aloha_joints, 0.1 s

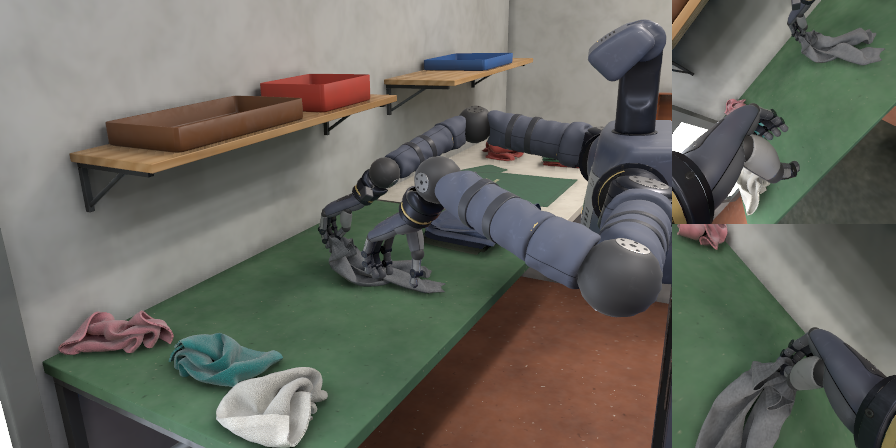R joints 99 26 -110 83 56 -55 73, 695 -110 92, 13 0 -99, 99 0 13, 0, tips 15 52 119, 21 62 126, 2 57 124, -12 53 122, -28 55 109. L joints 102 80 -86 121 96 -65 7, 460 289 193, 0 0 -100, -82 58 0, 52, tips 15 -13 124, 21 -80 125, 4 -80 125, -13 -81 122, -27 -83 109. Torso joints 605. Base. Camera 271 1321 647, 27 -91 -32, -96 -26 -5
[1.783, 1.403, -1.507, 2.106, 1.672, -1.141, 0.115, 0.54, 0.015, -0.013, 0.124, 0.021, -0.080, 0.125, 0.004, -0.080, 0.125, -0.013, -0.081, 0.122, -0.027, -0.083, 0.109, 1.732, 0.462, -1.912, 1.446, 0.986, -0.958, 1.274, 0.00, 0.015, 0.052, 0.119, 0.021, 0.062, 0.126, 0.002, 0.057, 0.124, -0.012, 0.053, 0.122, -0.028, 0.055, 0.109, 0.605, 0.000, 0.000, 0.000]

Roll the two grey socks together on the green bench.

[1.782, 1.403, -1.508, 2.105, 1.672, -1.141, 0.114, 0.54, 0.015, -0.014, 0.124, 0.021, -0.080, 0.125, 0.004, -0.079, 0.125, -0.013, -0.081, 0.122, -0.027, -0.083, 0.109, 1.690, 0.421, -1.905, 1.334, 0.992, -0.911, 1.225, 0.00, 0.021, 0.079, 0.101, 0.020, 0.035, 0.114, 0.004, 0.046, 0.119, -0.012, 0.054, 0.122, -0.027, 0.055, 0.109, 0.605, 0.000, 0.000, 0.000]
